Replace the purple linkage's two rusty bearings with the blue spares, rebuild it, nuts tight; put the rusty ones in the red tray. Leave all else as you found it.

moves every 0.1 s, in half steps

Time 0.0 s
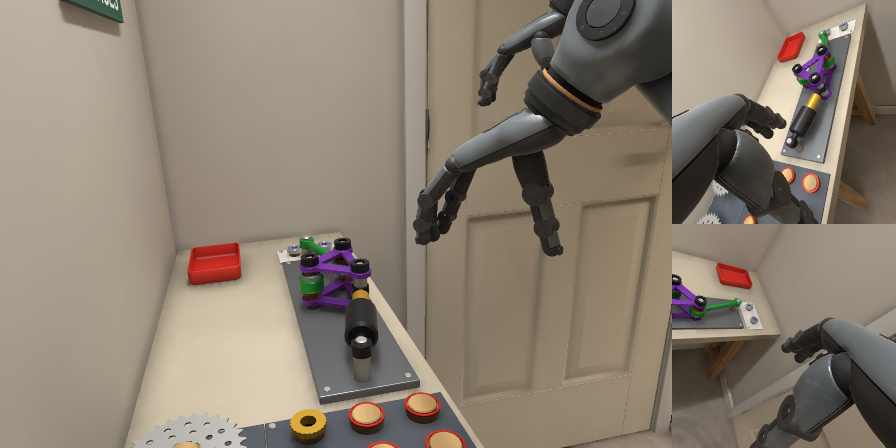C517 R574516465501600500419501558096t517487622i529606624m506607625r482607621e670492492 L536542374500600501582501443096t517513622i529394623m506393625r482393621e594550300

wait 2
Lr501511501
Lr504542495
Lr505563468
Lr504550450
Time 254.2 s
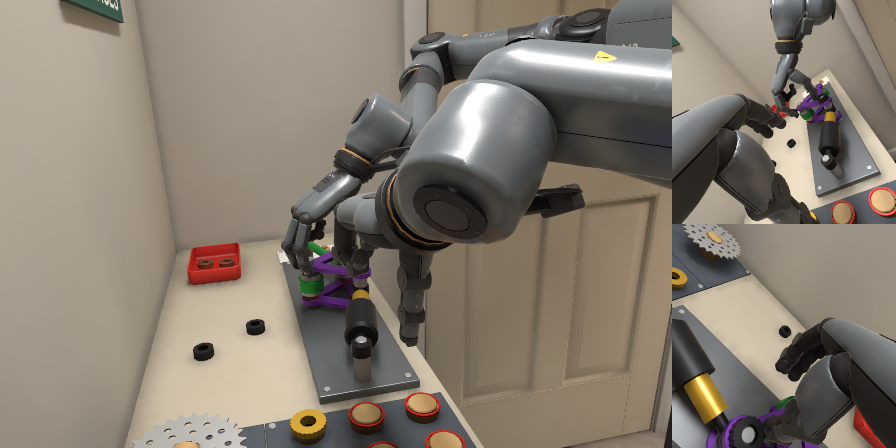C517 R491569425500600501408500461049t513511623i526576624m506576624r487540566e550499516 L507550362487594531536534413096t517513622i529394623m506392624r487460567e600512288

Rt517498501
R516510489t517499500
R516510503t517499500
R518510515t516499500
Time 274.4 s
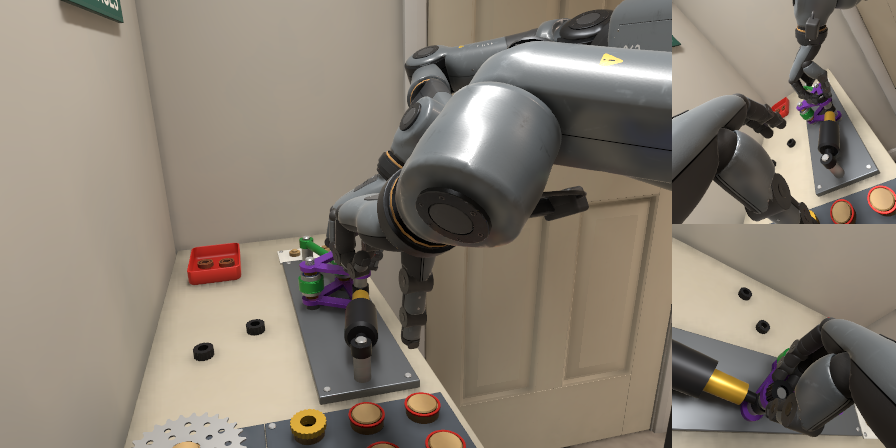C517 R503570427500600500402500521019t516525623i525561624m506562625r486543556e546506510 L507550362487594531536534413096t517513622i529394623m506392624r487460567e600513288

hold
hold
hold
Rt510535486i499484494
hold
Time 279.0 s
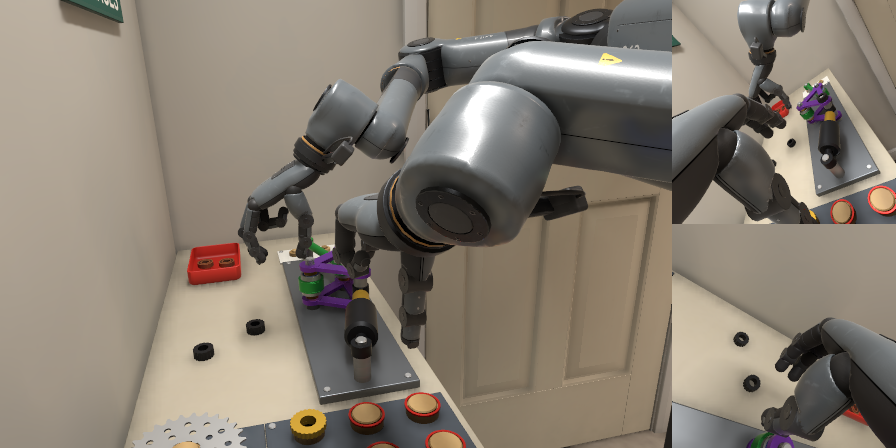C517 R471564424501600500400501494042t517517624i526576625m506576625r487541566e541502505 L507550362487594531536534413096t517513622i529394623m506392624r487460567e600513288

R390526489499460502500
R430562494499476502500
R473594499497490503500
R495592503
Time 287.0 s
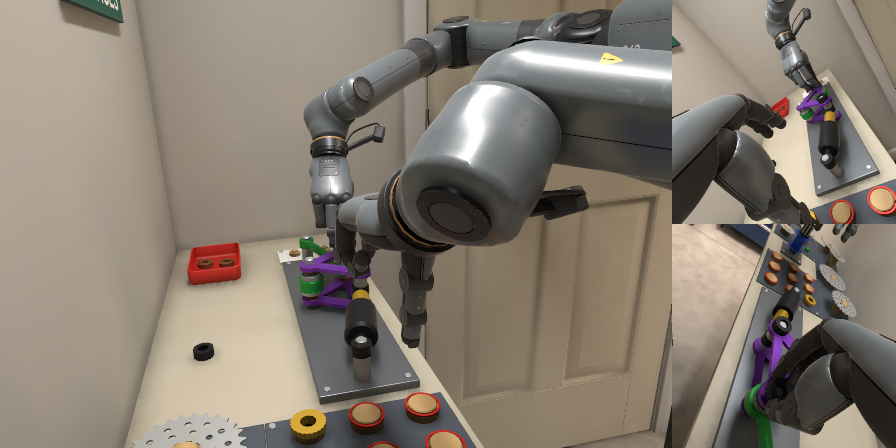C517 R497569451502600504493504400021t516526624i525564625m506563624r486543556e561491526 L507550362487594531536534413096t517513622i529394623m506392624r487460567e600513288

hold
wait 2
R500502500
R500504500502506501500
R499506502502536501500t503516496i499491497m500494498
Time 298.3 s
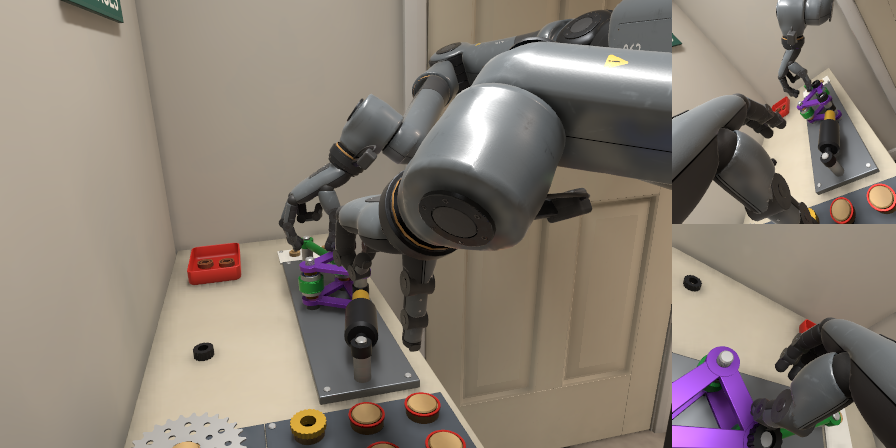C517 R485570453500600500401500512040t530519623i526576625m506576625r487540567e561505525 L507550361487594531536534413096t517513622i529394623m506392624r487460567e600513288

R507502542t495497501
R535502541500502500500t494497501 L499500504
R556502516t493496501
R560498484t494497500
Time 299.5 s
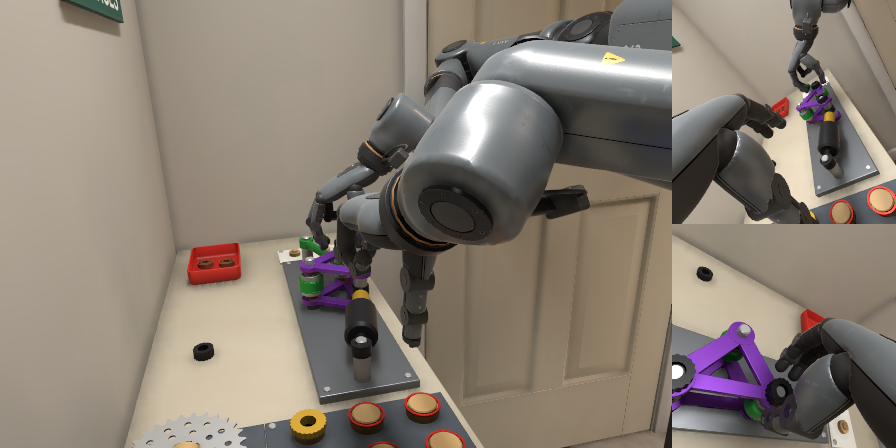C517 R497570451500600500401500514042t517517624i526576625m506576625r487540567e564503527 L507550362487594531536534413096t517513622i529394623m506392624r487460567e600513288

hold
hold
hold
hold
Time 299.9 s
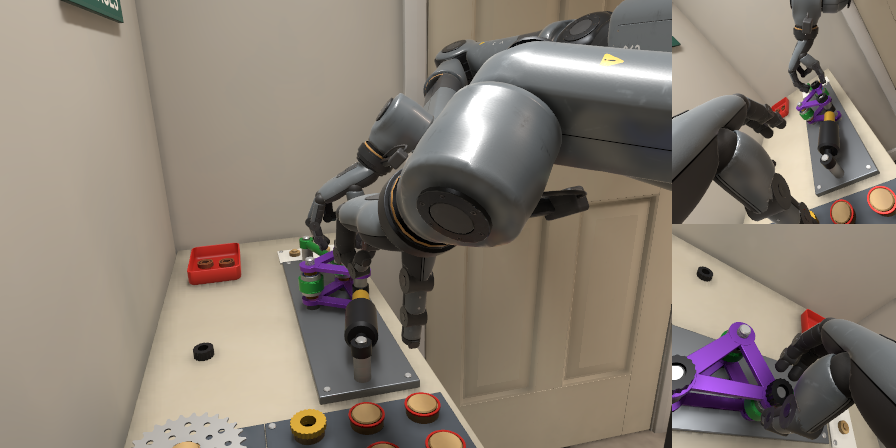C517 R497570451500600500401500514042t517517624i526576625m506576625r487540567e564503527 L507550362487594531536534413096t517513622i529394623m506392624r487460567e600513288

hold
hold
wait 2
R489500503
R478500503
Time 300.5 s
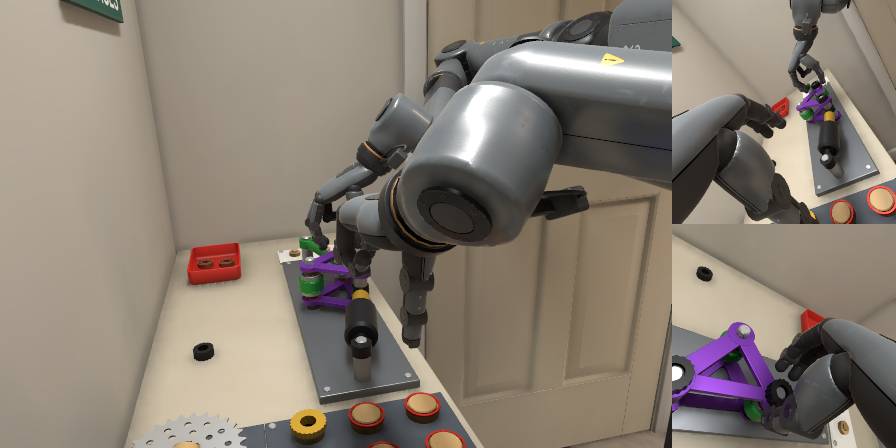C517 R496570452500600500401500514042t517517624i526576625m506576625r487540567e564504527 L507550362487594531536534413096t517513622i529394623m506392624r487460567e600513288

R474500489
R472498478t500503499
R465498484 L498500499
R462500500t501510499
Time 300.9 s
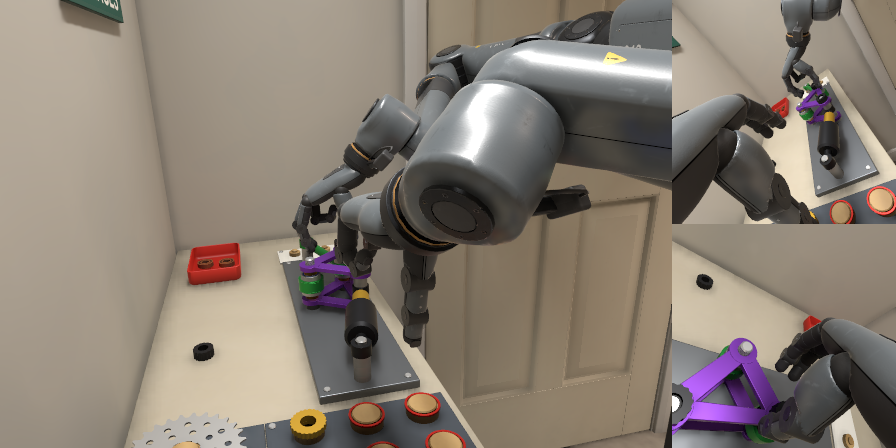C517 R491570448500600500401500514050t518510624i526576625m506576625r487540567e559506524 L507550362487594531536534413096t517513622i529394623m506392624r487460567e600513288

R470500522t500511499
R479500537t498512499
R483500545t495510499
R490502549t492506499
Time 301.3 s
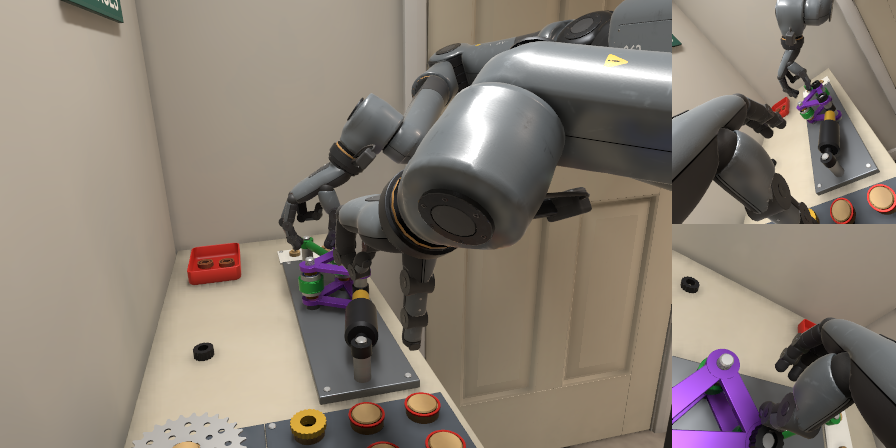C517 R485570453500600500401500514037t519522623i526576625m506576625r487540567e560505525 L507550361487594531536534413096t517513622i529394623m506392624r487460567e600513288

R515502545t496500500 L501500504
R540500532t500495501
R553498505500498500500t501494501 L501498496
R554498478
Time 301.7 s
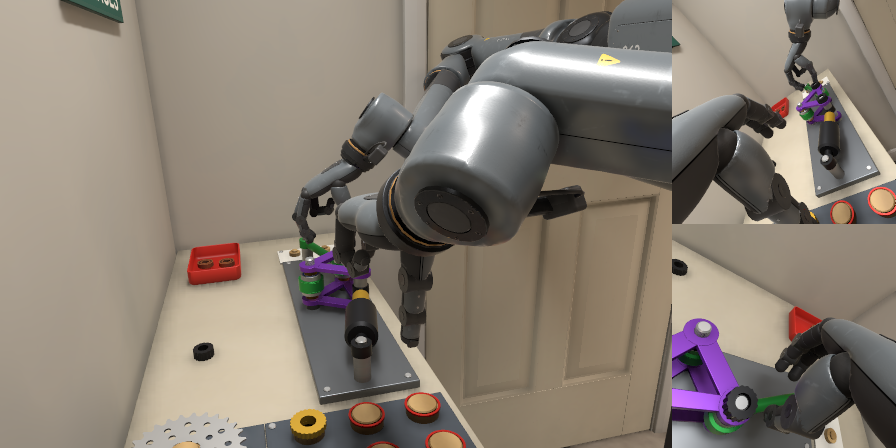C517 R492570460500600500401500514040t516520623i526576625m506576625r487540567e568501530 L507550362487594531536534413096t517513622i529394623m506392624r487460567e600513288

R535500459e484506491
R513500449 L500502500
R501500465
hold
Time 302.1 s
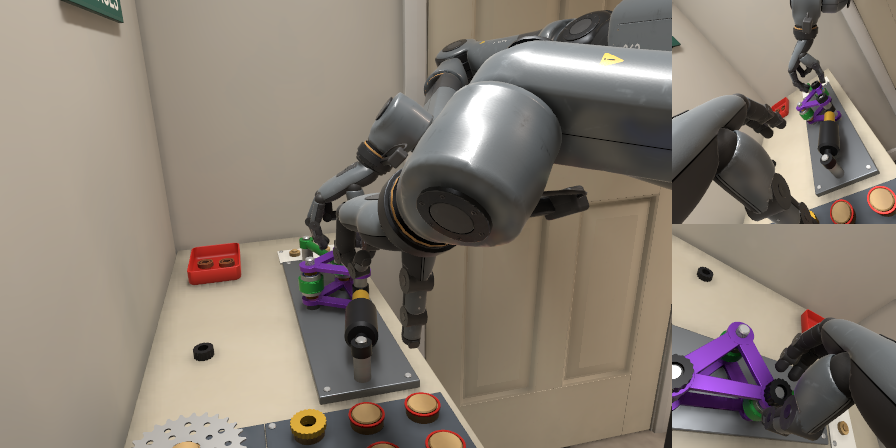C517 R497570451500600500401500514042t517518624i526576625m506576625r487540567e564503528 L507550362487594531536534413096t517513622i529394623m506392624r487460567e600513288

R502500501
L501498503
hold
hold
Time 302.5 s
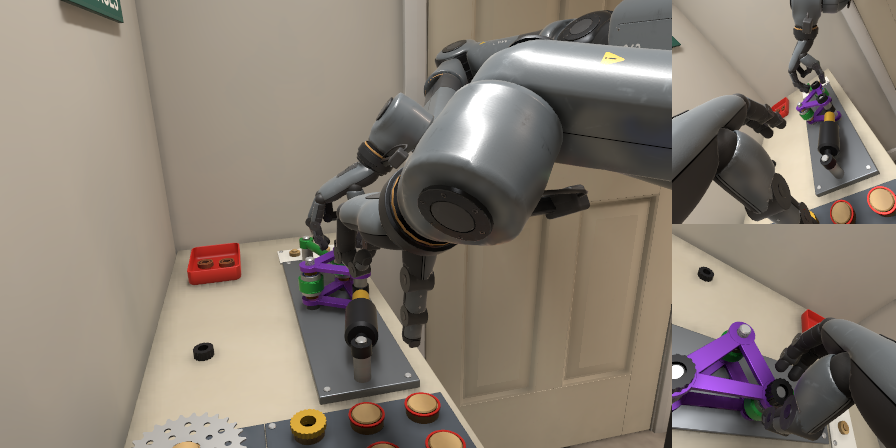C517 R497570451500600500401500514042t517518624i526576625m506576625r487540567e564503527 L507550362487594531536534413096t517513622i529394623m506392624r487460567e600513288

hold
hold
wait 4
Rt500501500i500499500m500499500
Rt500506500i499495500m500495500
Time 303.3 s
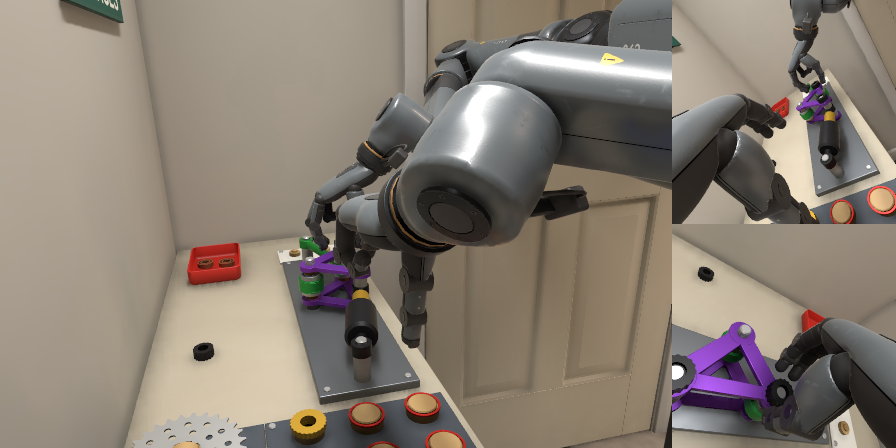C517 R497570451500600500401500514041t517518624i526576625m506576625r487540567e564503527 L507550362487594531536534413096t517513622i529394623m506392624r487460567e600513288

hold
Rt500505500i499494500m500495500
Rt500504500i499494500m500495500
Rt500499500i499494500m500495500
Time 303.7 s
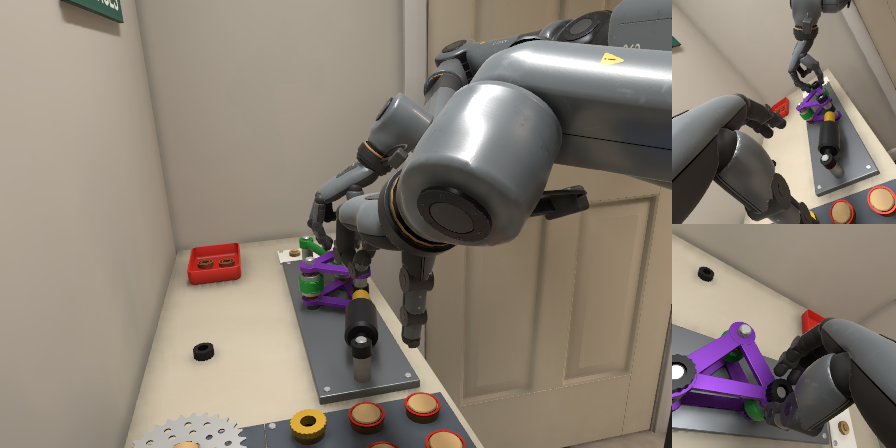C517 R497570451500600500401500513029t517523624i525568625m506569625r487540567e564503528 L507550362487594531536534413096t517513622i529394623m506392624r487460567e600513288

Ri499494500m500495500
Ri499494500m500495500
Ri500498500m500495500
Rm500495500
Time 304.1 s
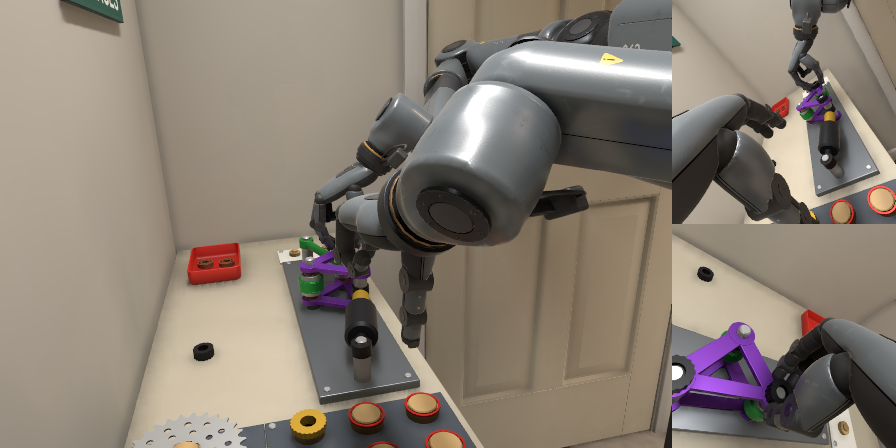C517 R497570451500600500401500514025t517522624i525564625m506563625r487540567e564503528 L507550362487594531536534413096t517513622i529394623m506392624r487460567e600513288

Ri500500499m500495500
Rt501509498i499494498m500497498
Rt502520495i499488496m500492495r500500497
Rt503531490i499482494m500486492
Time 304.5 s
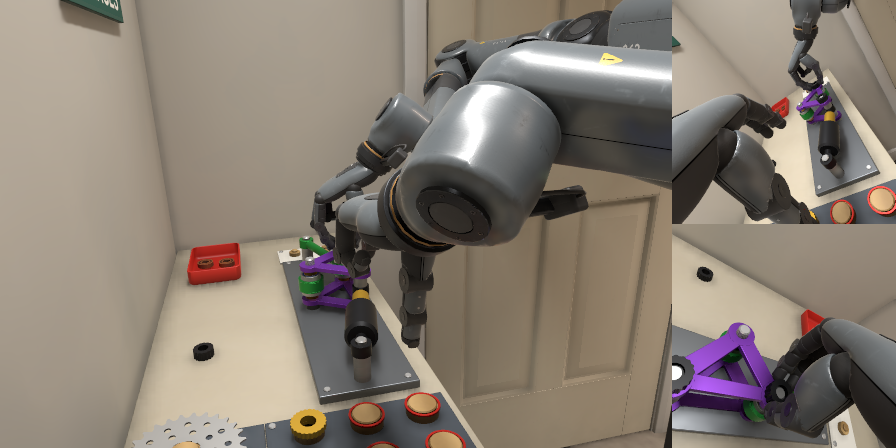C517 R497570451500600500401500514021t517524623i525562624m506562624r487540565e564503528 L507550362487594531536534413096t517513622i529394623m506392624r487460567e600513288

Rt503535487i498480493m500484492r500500497
Rt502527492i499486495m500487494r500500497
Rt503527491i499485495r500500497
Rt503530490i499483494m500487494r500500497
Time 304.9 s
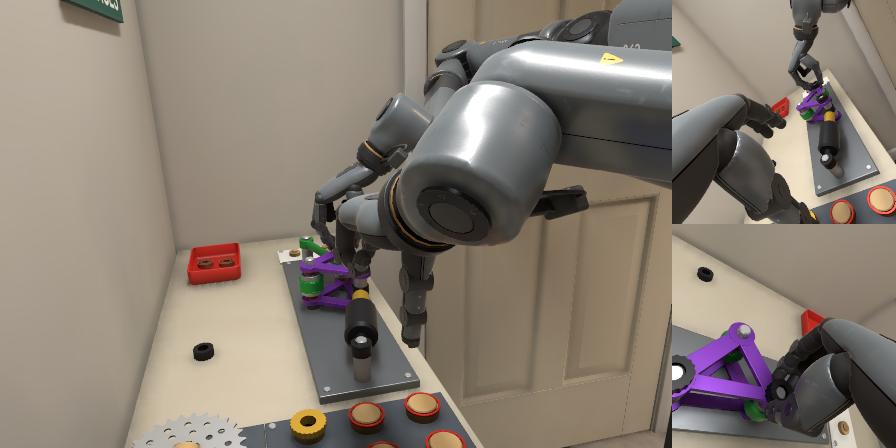C517 R497570451500600500401500514020t517525623i525561625m506561624r487540561e564503528 L507550362487594531536534413096t517513622i529394623m506392624r487460567e600513288

Rt504533487i499482493m500485493r500500497
hold
Rr500501497
hold
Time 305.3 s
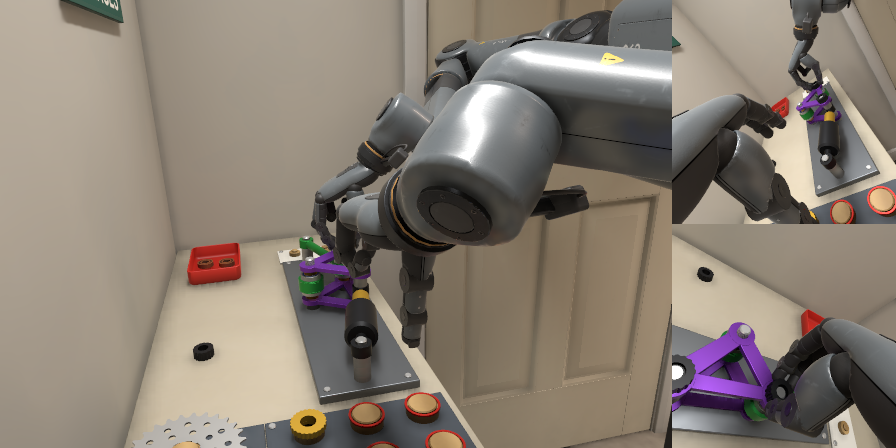C517 R497570451500600500401500514019t517525623i525562625m506561624r487541558e564503528 L507550362487594531536534413096t517513622i529394623m506392624r487460567e600513288

R500500500500508500500
R500500500500522500500r500501499
R500500500500530500500t503529490i499483494m500487494
R500500500501532498500t504524492i499486495m500488495r500501499
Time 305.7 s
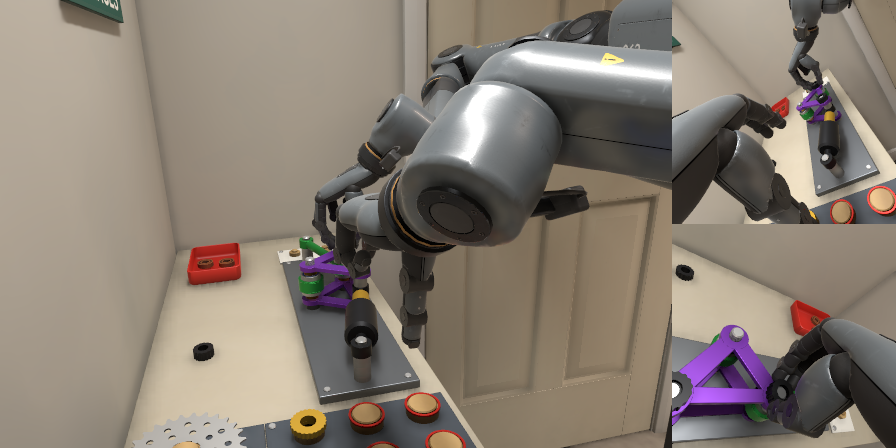C517 R497570451500600500405500530020t514525623i525561625m506562624r487542557e562506526 L507550362487594531536534413096t517513622i529394623m506392624r487460567e600513288

R499500502501532498500t506528491i499484494m500487494
R499500502500532500500t507531489i499483493m500485493
R502500501500524500500t508533488i499483493m500484493
hold
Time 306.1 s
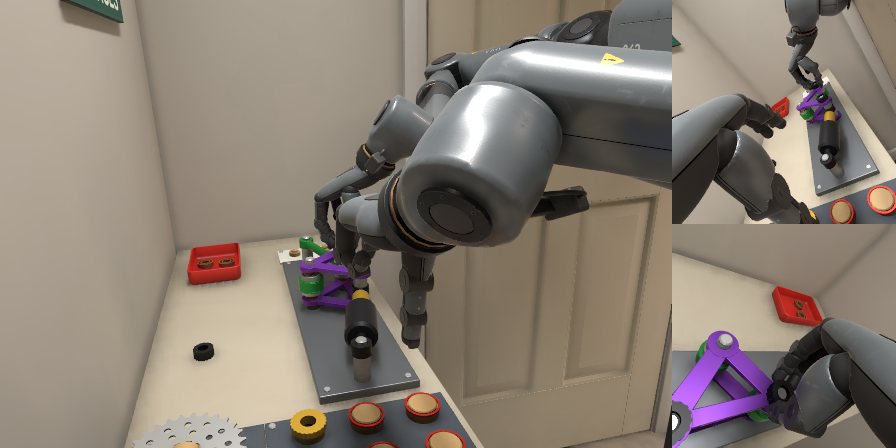C517 R497570451500600500412500548019t513525623i525560624m506562624r486543556e558509522 L507550362487594531536534413096t517513622i529394623m506392624r487460567e600513288

hold
Rt510533487
hold
hold
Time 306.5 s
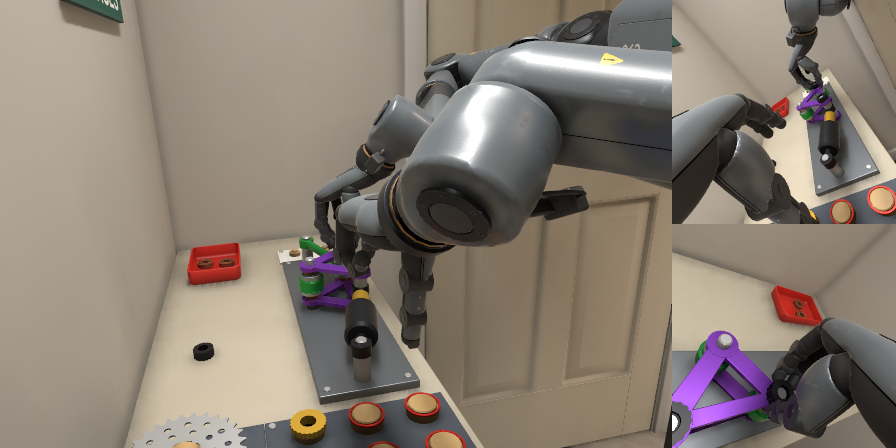C517 R497570451500600500412500548019t513525623i525560624m506562624r486543556e557510522 L507550362487594531536534413096t517513622i529394623m506392624r487460567e600513288

hold
hold
R501500503500512500500
R501500503500524500500t510533488i499482493
R501500503501528498500
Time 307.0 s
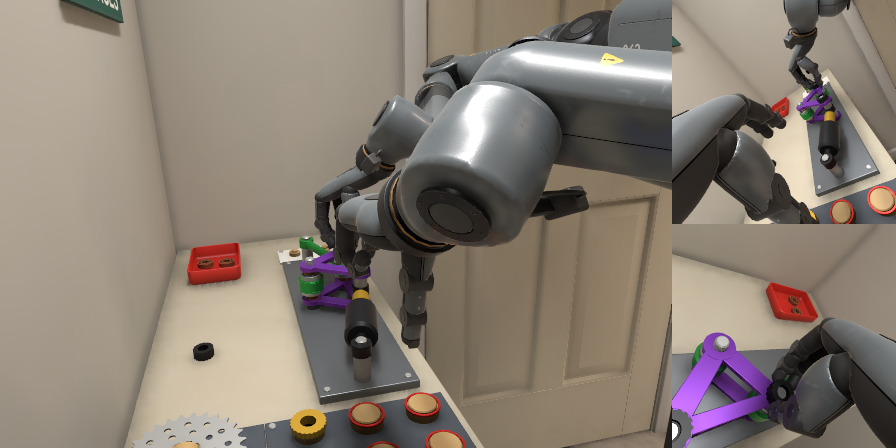C517 R497570451499600500416500555019t514525623i525560624m506562624r486543556e556511521 L507550362487594531536534413096t517513622i529394623m506392624r487460567e600513288

R502500501501526498500
R502500501500518500500t511534487e487504487
hold
hold
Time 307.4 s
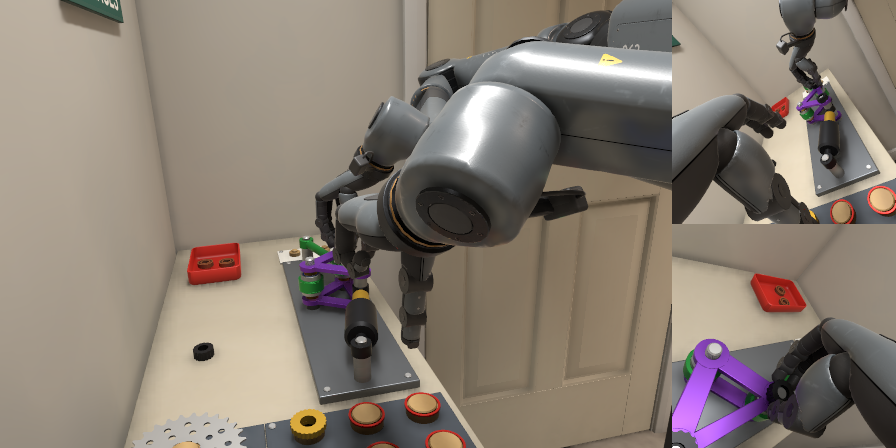C517 R497570451500600500423500564020t514525623i525561625m506562624r486543556e554512518 L507550362487594531536534413096t517513622i529394623m506392624r487460567e600513288

hold
hold
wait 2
Rt512534487
R502500501500506500500
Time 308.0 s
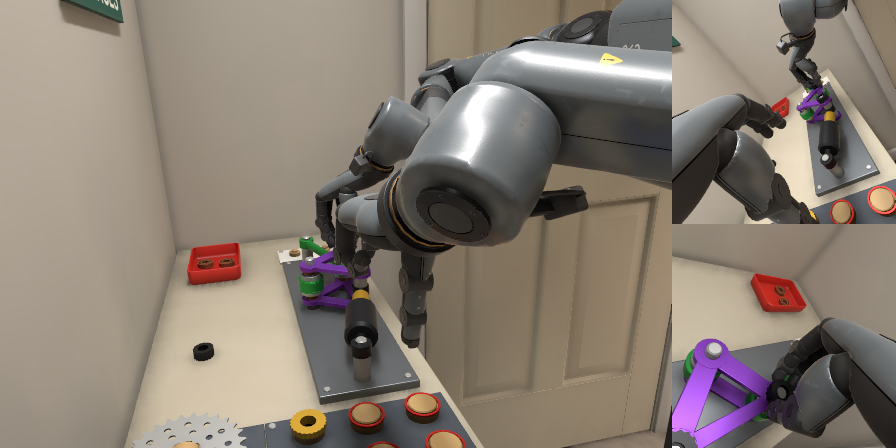C517 R497570451500600500424500565020t515525623i525561625m506562624r486543556e554512518 L507550362487594531536534413096t517513622i529394623m506392624r487460567e600513288

R502500501500520500500
R500500500500526500500
hold
Rt505532487
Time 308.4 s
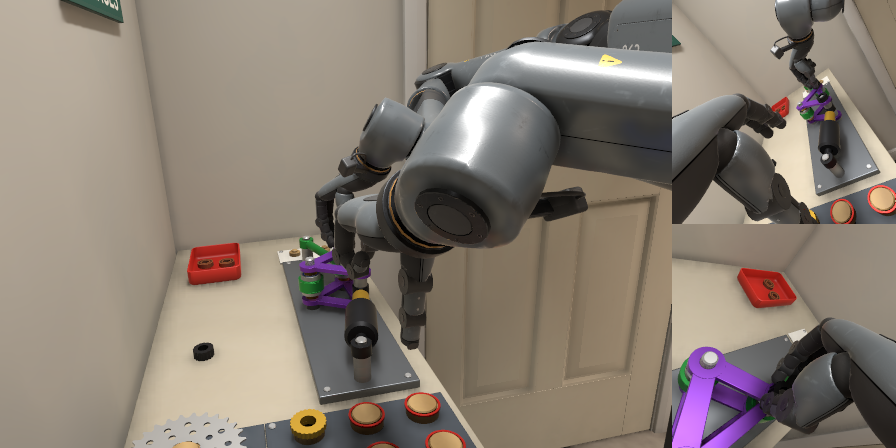C517 R496570451500600500432499573015t525529623i525559624m506562624r486543556e552514516 L507550361487594531536534413096t517513622i529394623m506392624r487460567e600513288

Rt499529488
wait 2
Rt498529489
hold
Rt497529489
hold
Rt496529488
hold
Rt495529488
hold
R502498501
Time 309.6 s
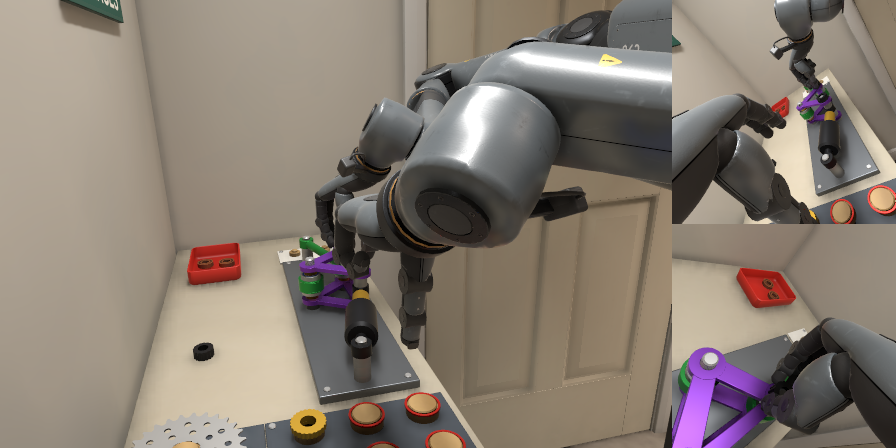C517 R496570451499600500432499574016t523528623i525558624m506562625r486543556e552514515 L507550362487594531536534413096t517513622i529394623m506392624r487460567e600513288

Rt494529488
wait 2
Rt496518494i499491496m500490496
Rt499503499i500499499m500498499
Rt500499500i500501500m500501500
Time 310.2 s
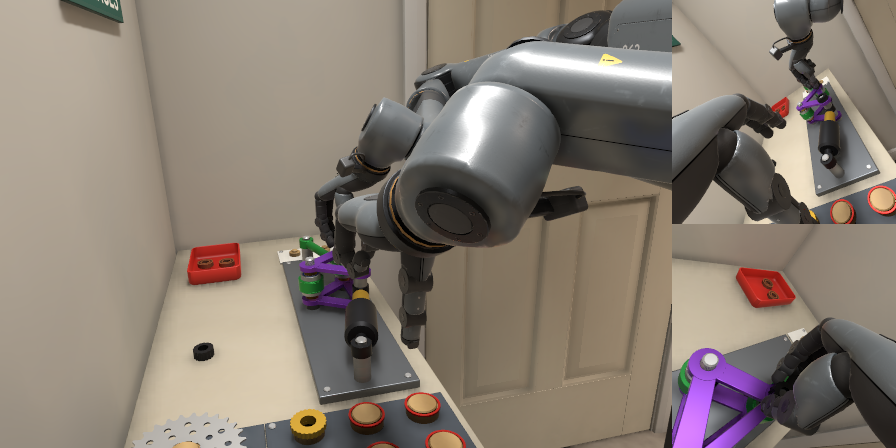C517 R496570451500600500433500574018t523527623i525559624m506563625r486543556e552514515 L507550362487594531536534413096t517513622i529394623m506392624r487460567e600513288

Rt500499500i500501500m500501500
Rt499499500i500501500m500502500
Rt499498500i500502500m500502500
Rt497493500i501510500m500508500r500499503
Rt495488500i502517500m500512500r500499505
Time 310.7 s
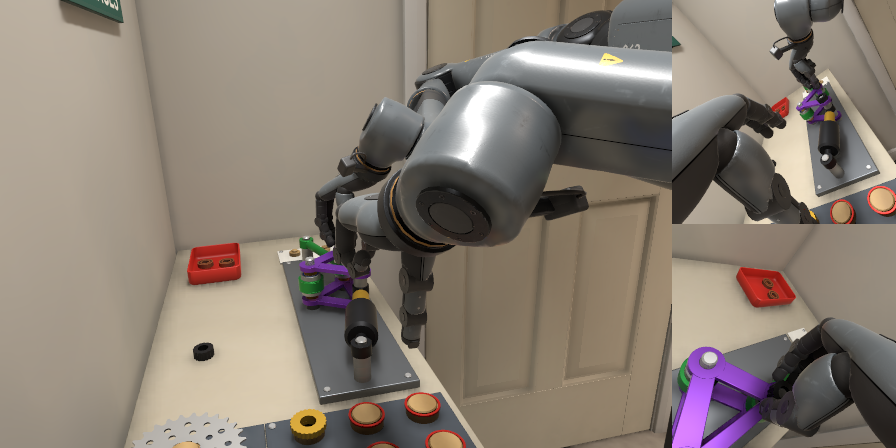C517 R496570451500600500432500573026t522523623i525564624m506567625r486542557e552514515 L507550362487594531536534413096t517513622i529394623m506392624r487460567e600513288

Rt495491500m500509500r500499505
R500500500t497498500i501506500r500499506
Rr500499505
Rr500499504
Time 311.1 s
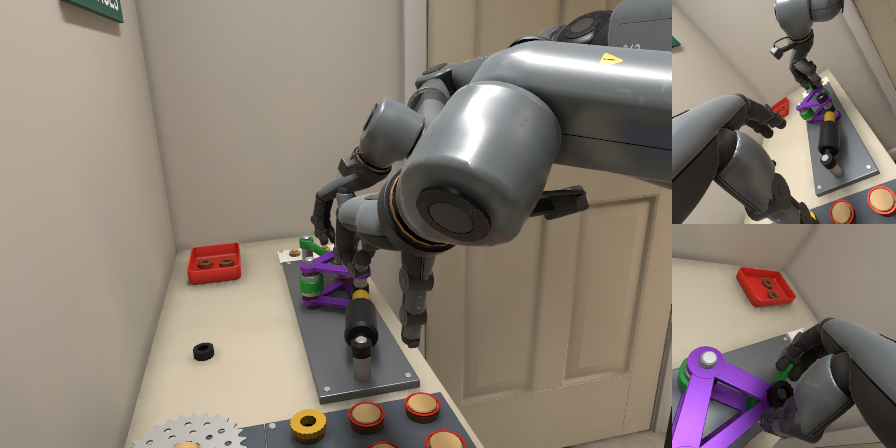C517 R496570451500600500432500573044t518516623i526577624m506576625r487541564e552514515 L507550362487594531536534413096t517513622i529394623m506392624r487460567e600513288

R500496500t499501500
R502484501r500500501
R485474487500490500500r500500501
R439468448500464500500
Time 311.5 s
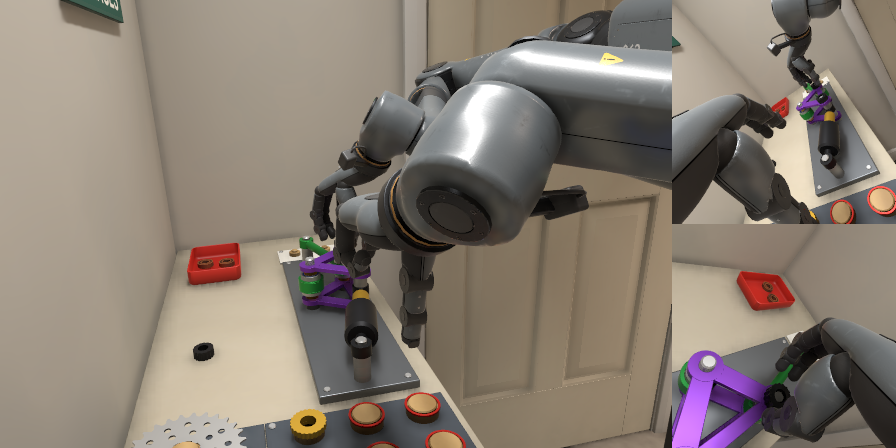C517 R495567450500600500430500571043t517517623i526576624m506576625r487540566e551513515 L507550362487594531536534413096t517513622i529394623m506392624r487460567e600513288

R403470417500446500500
R399484412500442500500e456490448
R407496419500446500500e462490449
R412498422497448501500e465494446
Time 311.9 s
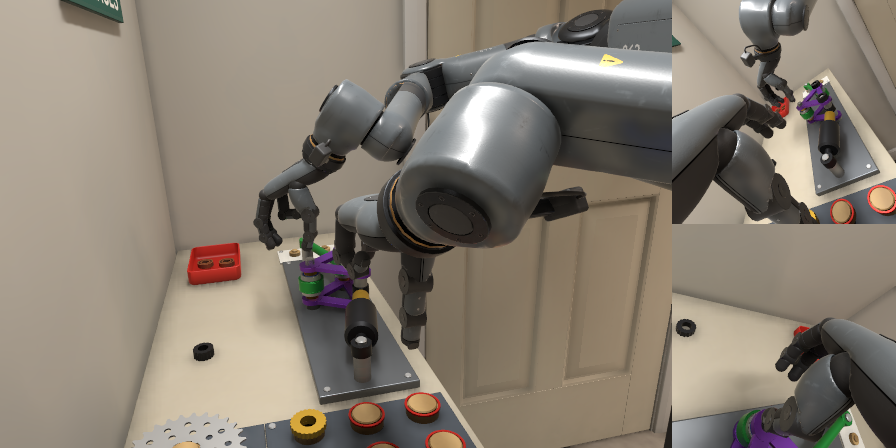C517 R475563432501600501407500538043t517517623i526576624m506576625r487540567e542511503 L507550361487594531536534413096t517513622i529394623m506392624r487460567e600513288

R412498422497446501500e468496443
R410498422499446502500e470498437
R410506422499448502500e471498429
R413520425497450501500e473502422
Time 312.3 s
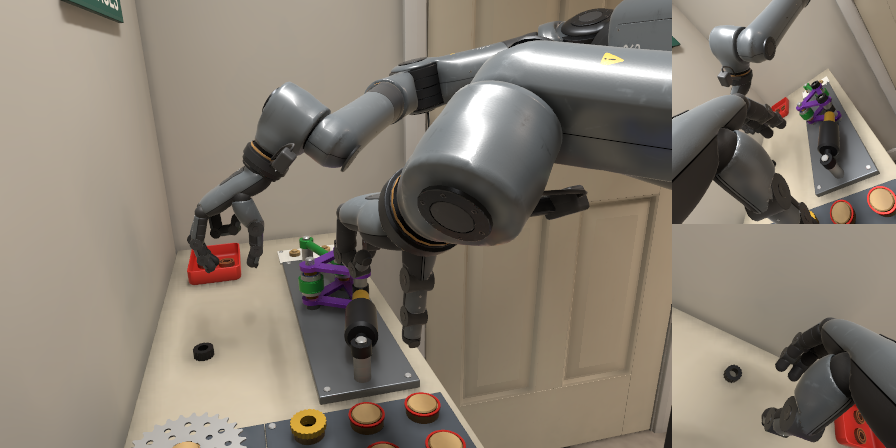C517 R455564415501600501400501498043t517517623i526576624m506576625r487540567e535510489 L507550362487594531536534413096t517513622i529394623m506392624r487460567e600513288

R430540439497458503500
R462574468499478504500
R488594492
R500582500
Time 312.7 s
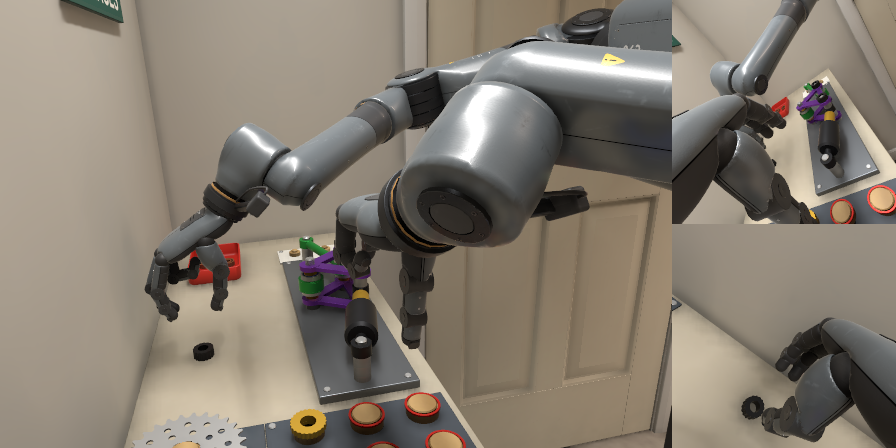C517 R446578406500600501402501479043t517517623i526576624m506576625r487540567e533516476 L507550362487594531536534413096t517513622i529394623m506392624r487460567e600513288

R502556501
R500526500
hold
R502500501
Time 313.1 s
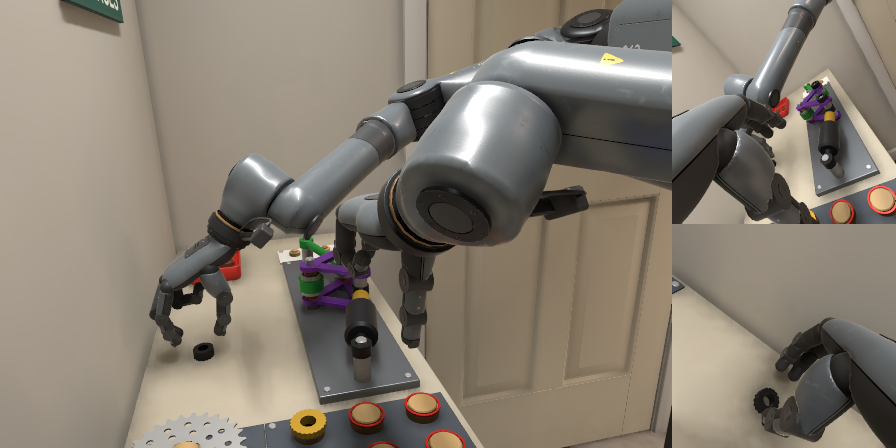C517 R446585406500600500402500479043t517517623i526576624m506576625r487540567e534520475 L507550362487594531536534413096t517513622i529394623m506392624r487460567e600513288

hold
hold
hold
hold
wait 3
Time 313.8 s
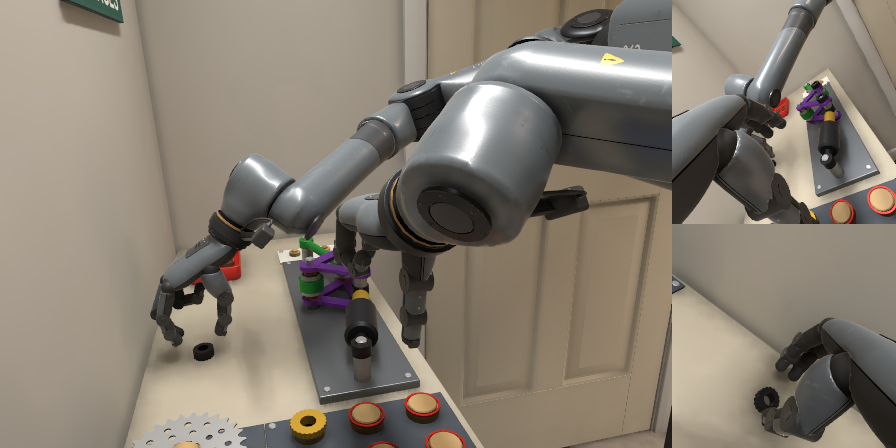C517 R446585407500600500402500479043t517517623i526576624m506576625r487540567e534520475 L507550362487594531536534413096t517513622i529394623m506392624r487460567e600513288

R500516500
R499530502
R499534502
R499526502
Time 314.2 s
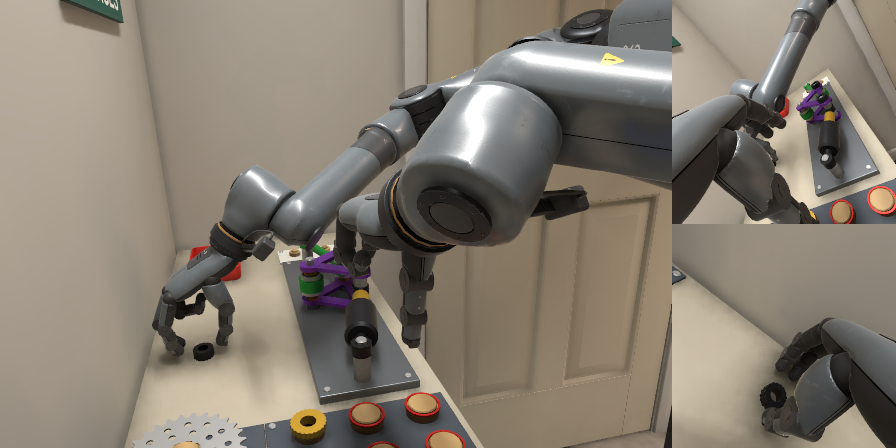C517 R446590407500600500402500479043t517517623i526576624m506576625r487540567e535522473 L507550362487594531536534413096t517513622i529394623m506392624r487460567e600513288

R502514501e499500496
R502504501
hold
hold
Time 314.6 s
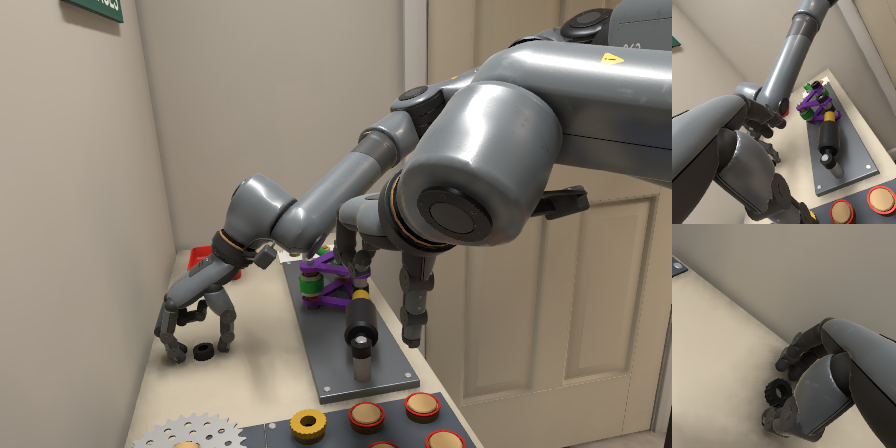C517 R446592407500600500402500479043t517517623i526576624m506576625r487540567e535522473 L507550362487594531536534413096t517513622i529394623m506392624r487460567e600513288

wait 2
Rt500504500i500496500m500495500
hold
Rt500504500i500496500m500495500
Rt500504500i500496500m500495500
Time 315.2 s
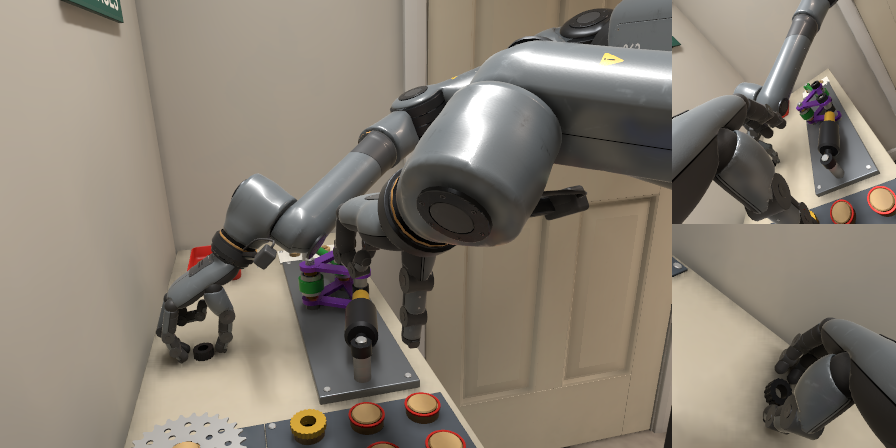C517 R446592407500600500402500479035t517521623i526573624m506571625r487540567e535522473 L507550362487594531536534413096t517513622i529394623m506392624r487460567e600513288

Ri500496500m500495500
Rt500503500i500496500m500495500
Rt500503500i500496500m500495500
Rt500504500i500496500m500495500
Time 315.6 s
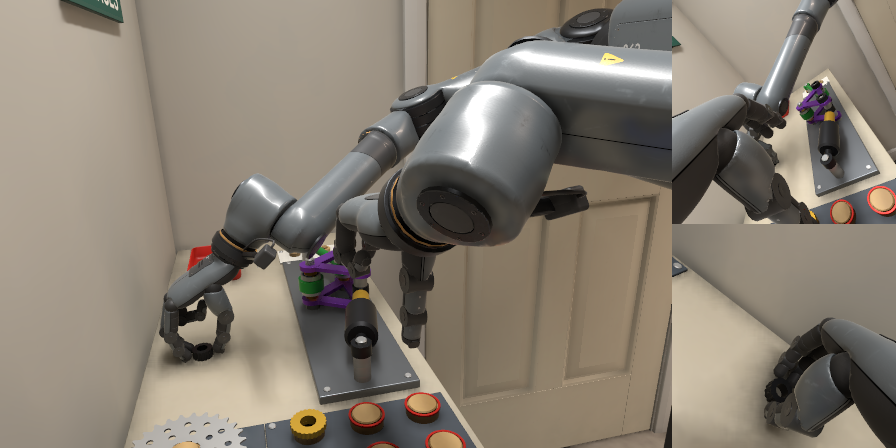C517 R446592407500600500402500479026t517524623i525568624m506565625r487540567e535522473 L507550362487594531536534413096t517513622i529394623m506392624r487460567e600513288

Rt500504500i500496500m500494499
Rt500499500i500496500m500500499
Ri500496500
Rt500507499i500499500m500496499r500500499
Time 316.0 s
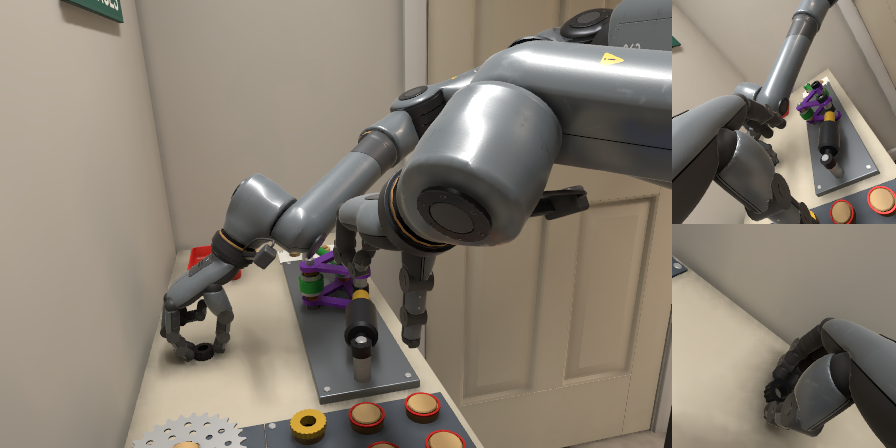C517 R446592407500600500402500479024t517523624i525564625m506564624r487540567e535522473 L507550362487594531536534413096t517513622i529394623m506392624r487460567e600513288

Rt501513497i500498499m500493498r500500497
hold
Rt501512498i500496499r500500497
Rt501511498r500500497
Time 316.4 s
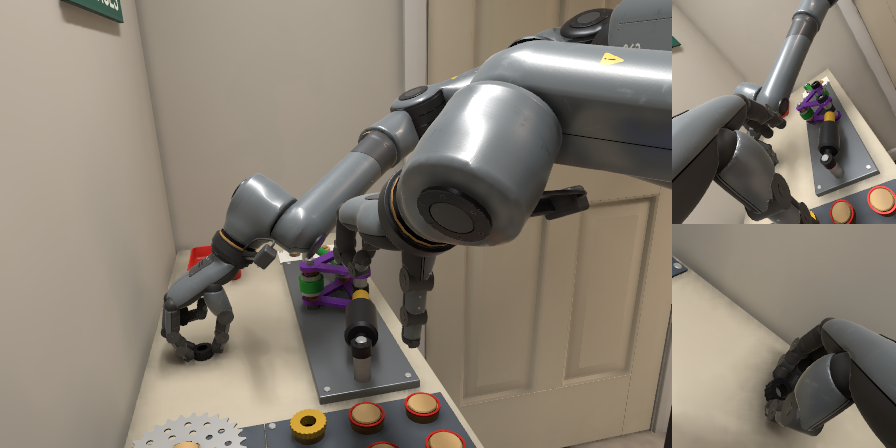C517 R446592407500600500402500479021t517526623i525565625m506563625r487540564e535522473 L507550362487594531536534413096t517513622i529394623m506392624r487460567e600513288

Rm500493498r500500497
Rr500500497
hold
Rr500501497
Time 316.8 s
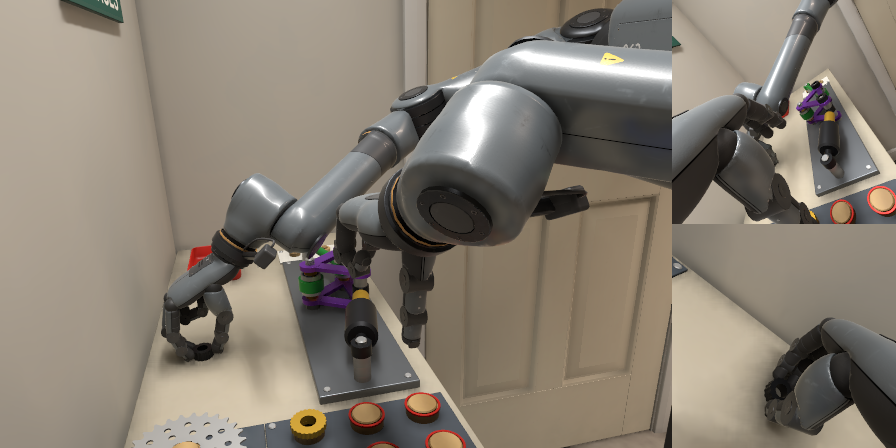C517 R446592407500600500402500479021t517526624i525564625m506563625r487540560e535522473 L507550362487594531536534413096t517513622i529394623m506392624r487460567e600513288

hold
R500486500
R500458500r500501499
R500428500
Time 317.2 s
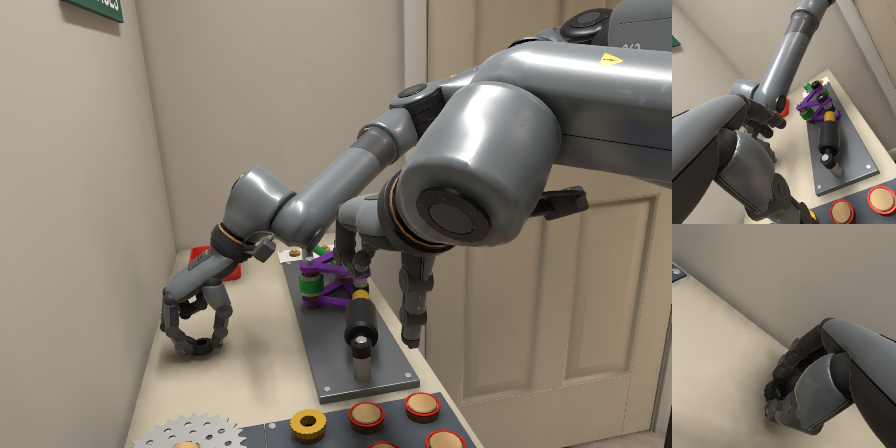C517 R446588407500600500402500479021t517526624i525564625m506563625r487541558e534521474 L507550362487594531536534413096t517513622i529394623m506392624r487460567e600513288

R502406501
R503406499e491454520
R500420500t501512497i500495498m500493497r500501499
R523446518501476498500t501513497m500492497
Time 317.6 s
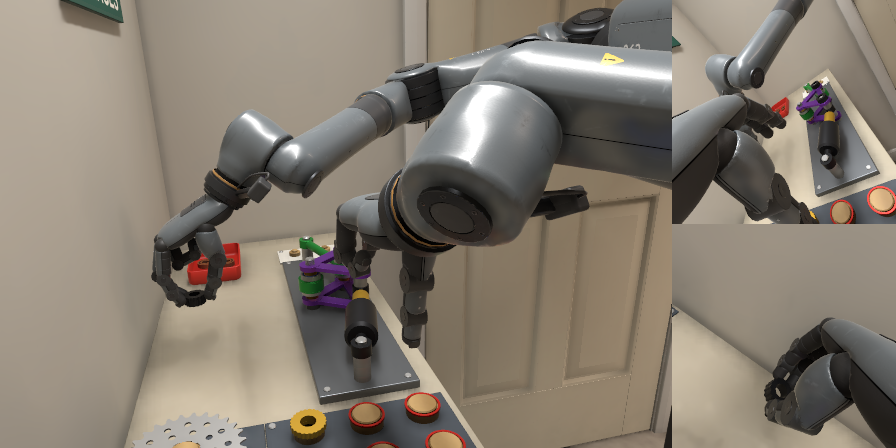C517 R446569407499600500402499479021t517526624i525564625m506563625r487542557e533512479 L507550362487594531536534413096t517513622i529394623m506392624r487460567e600513288

R568470550501434498500
R593488569500412500500
R590496566498416499500t501515496i500494498m500491496e546470604
R580502556499424497500t501516496
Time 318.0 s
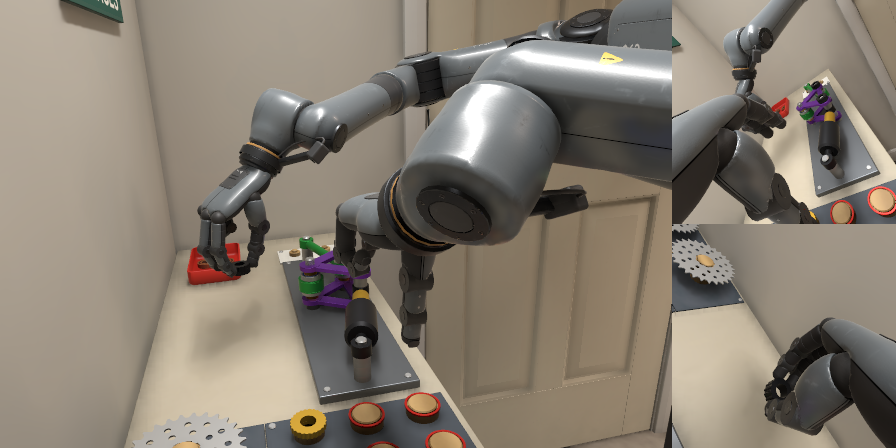C517 R462565419499600500427499431021t517526624i525564624m506563625r486543556e540507502 L507550362487594531536534413096t517513622i529394623m506392624r487460567e600513288

R574506550501428498500
R570506549501430498500
R568504548499434497500
R559504543499444497500
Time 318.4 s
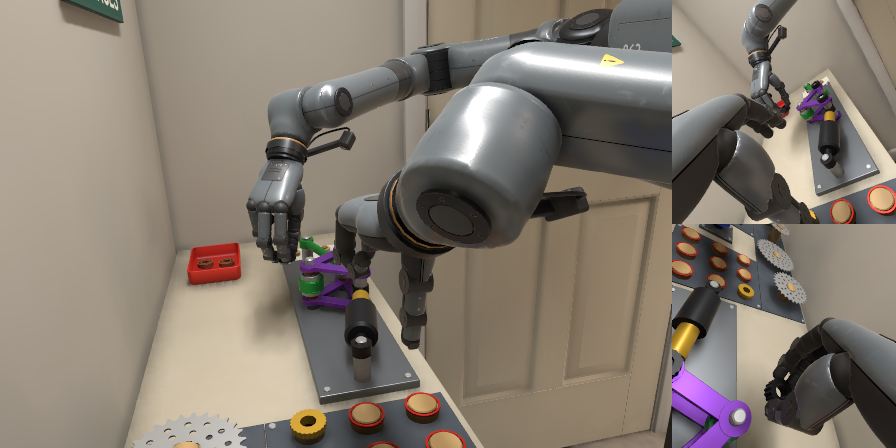C517 R478565430499600500471500404021t517526624i525564624m506562625r486543556e548504514 L507550362487594531536534413096t517513622i529394623m506392624r487460567e600513288

R544502532501456498500
R527502520501472498500
hold
hold
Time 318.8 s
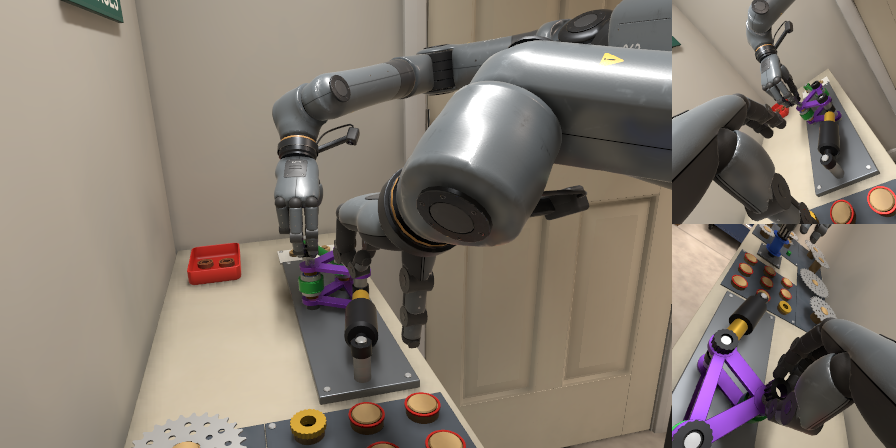C517 R484566435500600500493500400021t517526624i525564624m506562625r486543556e550504516 L507550362487594531536534413096t517513622i529394623m506392624r487460567e600513288

R500500500
hold
hold
hold
hold
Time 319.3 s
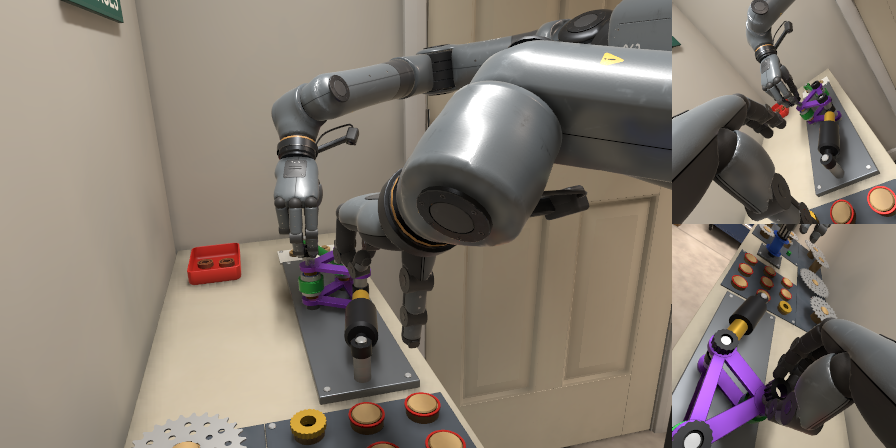C517 R484566435500600500493500400021t517526624i525564624m506562625r486543556e550504516 L507550362487594531536534413096t517513622i529394623m506392624r487460567e600513288

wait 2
R502500501500498500500
hold
R500500500
hold
R500504500
